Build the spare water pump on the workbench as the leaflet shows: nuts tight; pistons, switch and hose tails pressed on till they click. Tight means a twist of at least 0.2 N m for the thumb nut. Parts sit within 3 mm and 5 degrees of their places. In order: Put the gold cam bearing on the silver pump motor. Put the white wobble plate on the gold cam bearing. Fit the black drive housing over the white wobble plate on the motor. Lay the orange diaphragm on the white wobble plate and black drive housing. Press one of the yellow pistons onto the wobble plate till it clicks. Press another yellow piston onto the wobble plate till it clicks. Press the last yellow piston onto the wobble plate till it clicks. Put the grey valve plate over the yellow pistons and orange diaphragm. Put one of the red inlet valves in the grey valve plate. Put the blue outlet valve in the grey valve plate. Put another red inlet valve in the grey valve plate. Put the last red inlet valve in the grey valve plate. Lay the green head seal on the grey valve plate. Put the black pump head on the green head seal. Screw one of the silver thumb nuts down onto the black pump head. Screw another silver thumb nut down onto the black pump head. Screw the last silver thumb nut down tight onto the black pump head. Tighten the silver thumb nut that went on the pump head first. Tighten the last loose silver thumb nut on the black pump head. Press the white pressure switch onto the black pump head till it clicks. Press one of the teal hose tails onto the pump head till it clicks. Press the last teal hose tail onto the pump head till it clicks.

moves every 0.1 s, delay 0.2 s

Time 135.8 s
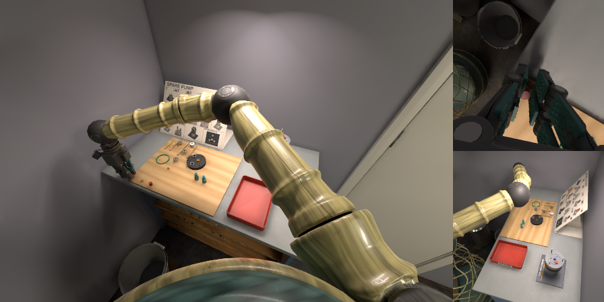C544 R389655372501600500513500599013e505566363 E487543

R506463501
R524464505500502500500
R543470509500504500500e543475510
R555477512499505500500e555483513
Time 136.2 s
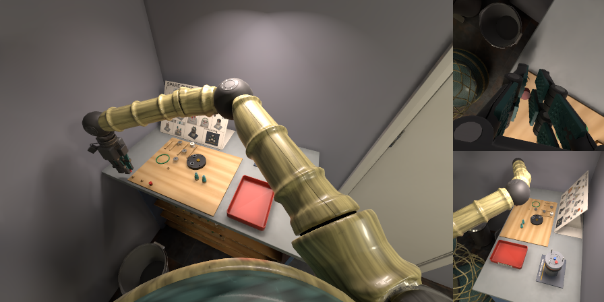C544 R390645372500600500513500599013e507560363 E487543

R559484513499506500500e557486511
R559487513499507499500e557486508
R559487512499508499500e556487505
R560487512499509499500e557487502
